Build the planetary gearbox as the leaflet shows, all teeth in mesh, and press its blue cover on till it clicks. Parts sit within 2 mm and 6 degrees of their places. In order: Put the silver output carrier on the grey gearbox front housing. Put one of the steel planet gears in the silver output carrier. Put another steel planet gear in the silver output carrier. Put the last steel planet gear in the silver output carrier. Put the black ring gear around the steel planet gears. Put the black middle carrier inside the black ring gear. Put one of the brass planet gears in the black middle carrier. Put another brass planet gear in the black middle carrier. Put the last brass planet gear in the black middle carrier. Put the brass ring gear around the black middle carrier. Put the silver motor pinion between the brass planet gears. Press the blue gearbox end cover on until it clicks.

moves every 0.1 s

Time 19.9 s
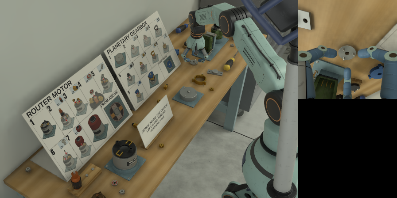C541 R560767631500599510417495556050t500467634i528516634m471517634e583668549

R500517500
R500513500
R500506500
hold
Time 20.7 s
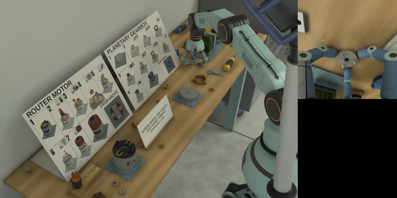C541 R560772631500600501417500556050t500467634i528516634m471517634e583678553

hold
hold
Rt500505499i496498499m504497499
hold
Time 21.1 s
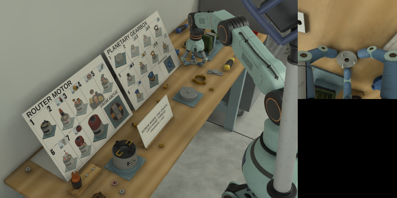C541 R560772631500600500417500556048t500468634i528516634m472516633e584680553

hold
Rt500497500i495497499m505497499
Ri499499499m501499499
Rt500500499i496497498m504498498
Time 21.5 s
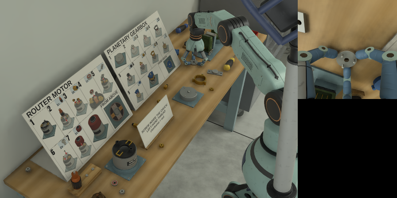C541 R560772631500600500417500556042t500468633i524514633m476513633e584680553

Rt500505498i493496496m507496496
Rt500507498i491495495m509495495
Rm508496496
Rt500506497m508496497
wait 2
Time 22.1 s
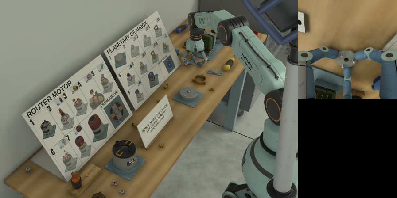C541 R560772631500600500417500556038t500470632i522513631m478513631e584680553

R500497500m507495496
R500494500
R501491500
R501490500
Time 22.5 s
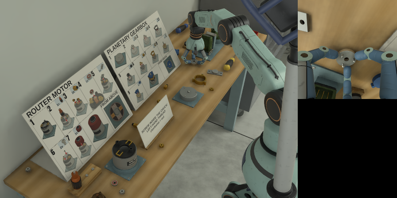C541 R560769631500600500417500556038t500470632i522513631m478513632e584679553

R500493500
hold
hold
hold
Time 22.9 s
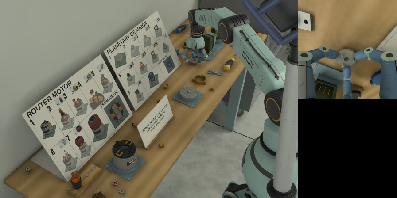C541 R560768631500600500417500556038t500470632i522513631m478512632e584678553

R499496496
R498492491500500501500
R497489485
R496488481501499501500
